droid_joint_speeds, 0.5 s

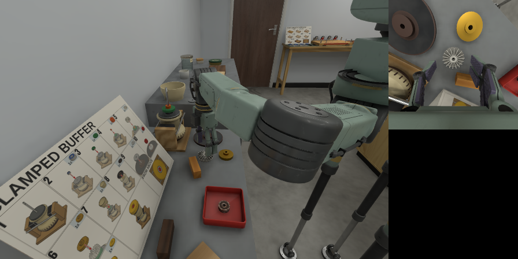R joints -45 104 86 122 76 86 74, 610 -123 58, 0 0 -100, -48 88 0, 74. Torso joints 612. Camera 620 438 470, 4 -85 -52, -100 -3 -4

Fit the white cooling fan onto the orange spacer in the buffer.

[0.01, -0.04, 0.07, 0.02, 0.07, -0.04, -0.01, 0.38, 0.000]
